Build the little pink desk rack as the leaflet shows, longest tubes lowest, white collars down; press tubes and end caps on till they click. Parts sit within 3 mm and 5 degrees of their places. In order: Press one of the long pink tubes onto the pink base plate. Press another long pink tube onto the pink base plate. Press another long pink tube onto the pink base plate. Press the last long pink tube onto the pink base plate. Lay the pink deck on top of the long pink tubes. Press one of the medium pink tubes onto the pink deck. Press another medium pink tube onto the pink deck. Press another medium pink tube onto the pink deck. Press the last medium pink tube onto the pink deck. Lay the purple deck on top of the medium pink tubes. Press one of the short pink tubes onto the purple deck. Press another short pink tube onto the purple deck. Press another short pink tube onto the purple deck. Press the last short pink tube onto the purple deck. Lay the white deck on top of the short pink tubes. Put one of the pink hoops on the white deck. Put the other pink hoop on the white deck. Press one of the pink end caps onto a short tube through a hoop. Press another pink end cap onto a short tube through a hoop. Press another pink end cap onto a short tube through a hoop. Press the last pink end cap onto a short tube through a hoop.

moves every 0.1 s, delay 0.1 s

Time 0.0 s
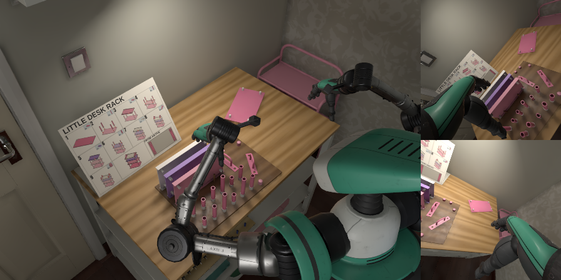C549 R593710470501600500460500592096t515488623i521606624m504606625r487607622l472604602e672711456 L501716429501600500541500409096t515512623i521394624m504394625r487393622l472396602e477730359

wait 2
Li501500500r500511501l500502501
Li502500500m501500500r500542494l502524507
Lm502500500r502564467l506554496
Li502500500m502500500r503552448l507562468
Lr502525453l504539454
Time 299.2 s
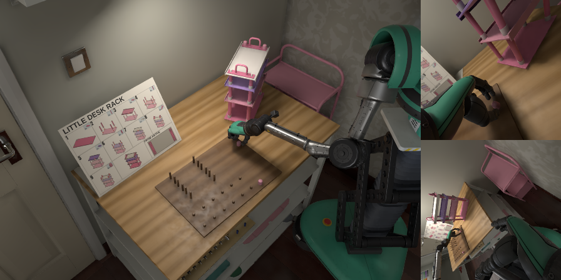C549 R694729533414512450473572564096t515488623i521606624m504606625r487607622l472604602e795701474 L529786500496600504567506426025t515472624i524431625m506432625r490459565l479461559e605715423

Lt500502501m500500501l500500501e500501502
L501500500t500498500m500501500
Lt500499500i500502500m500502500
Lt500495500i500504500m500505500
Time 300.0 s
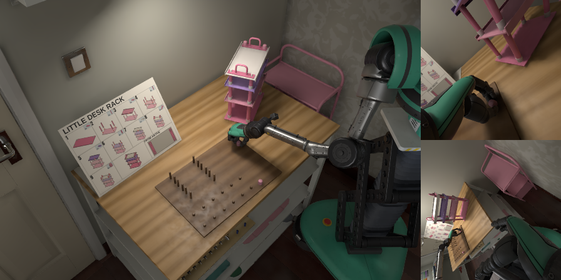C549 R694729533414513450473572564096t515488623i521606624m504606625r487607622l472604602e795701474 L529787500496600504567506426014t515467624i524437625m506438626r490460566l479461560e605716424

Lt500501500i500504500m500500499
Li500504500m500499499
Li500504500
Li500504500
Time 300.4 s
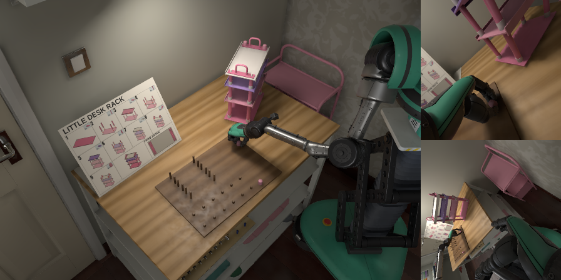C549 R694729533414513450473572564096t515488623i521606624m504606625r487607622l472604602e795701474 L529787500496600504567506426013t515468625i524442625m506438625r490460566l479461560e605716424

Li500505500
Lt500498500i499500500
Lt500493498i499501499m500502499r500499499l500500499
Lt501491498i499501499m500503499r500500497l501500497
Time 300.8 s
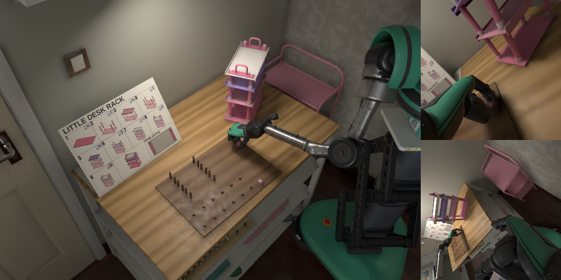C549 R694729533414512450473572564096t515488623i521606624m504606625r487607622l472604602e795701474 L529787500496600504567506426012t515468625i524443626m506438625r490460566l479461560e605716424

L499497500t501493498i500503499
L499481502497502499500i499504498m500504499r500500497
L497463506494503499500t500493498i499505498r500500497l500500497
L494452514491505500500t501491497i499505498m499505498
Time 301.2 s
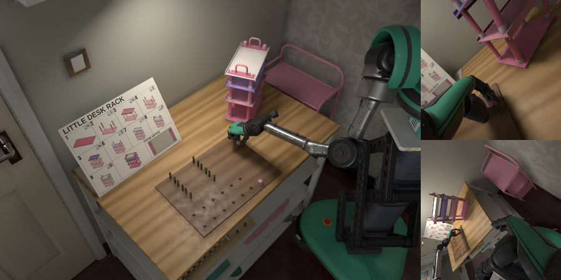C549 R694729533414513450473572564096t515488623i521606624m504606625r487607622l472604602e795701474 L528780501496600500565503424010t515466624i523444625m507439625r490460562l479461556e603714422

L491450521490506500500t501489497i499505499r500500497
L488450524491507500500t501488496i499506498m499505498r500500497l501499498
L488450525493508500500m500506498l501499498
L489450524495508500500r500499498l500499498
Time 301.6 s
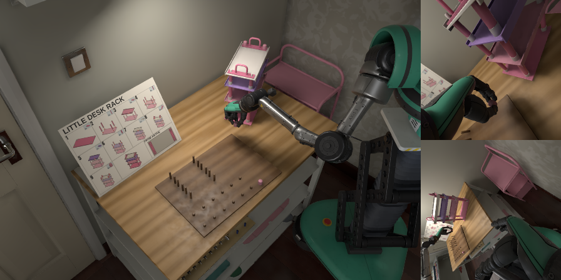C549 R694729533414512450473572564096t515488623i521606624m504606625r487607622l472604602e795701474 L524760509495599489558493418009t515465624i524444625m506439625r490460559l479460553e590709426

L491449523497509500500l500499498
L492448523499510500500
L493449524499511499500t501488496r499499499l500499499
L494450524500511499500m500506497
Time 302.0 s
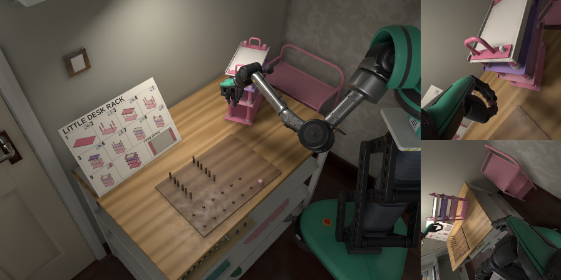C549 R694729533414512450473572564096t515488623i521606624m504606625r487607622l472604602e795701474 L520739519494599487546491412009t515465624i524444625m506439625r490459557l479459552e578703433

L495450525502512499500
L497451526503514499500r500499499
L499453528504516498500
L500458528505517498500
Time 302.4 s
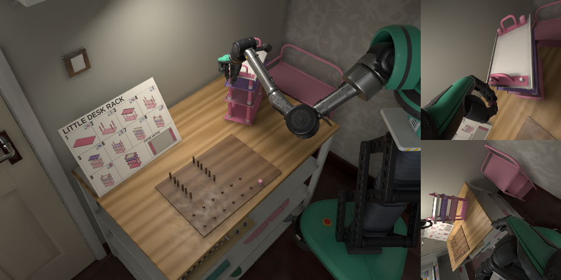C549 R694729533414513450473572564096t515488623i521606624m504606625r487607622l472604602e795701474 L519718530493599491528494404009t515465624i524444625m507439625r490458557l478459551e568695442

L501465527505517497500
L503476524505518496500
L503487520506518496500
L502502515507516496500
